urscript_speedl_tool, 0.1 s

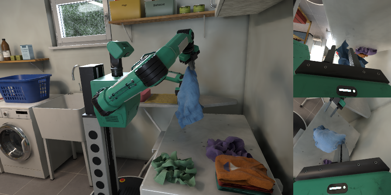R 253 150 1149, 29 81 50, 77 -51 38, 2. L 224 426 1377, -25 64 -72, 95 1 -32, 39. Base. Camera 551, -2 26 97, 100 6 0

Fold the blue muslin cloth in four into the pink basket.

speedl(in_tool([0.000, 0.000, 0.000, 0.00, 0.00, 0.00]), a=5) # right
rq_move(250) # right
speedl(in_tool([0.000, 0.000, 0.000, 0.00, 0.00, 0.00]), a=5) # left
rq_move(164) # left
set_base([0.000, 0.000, 0.00])
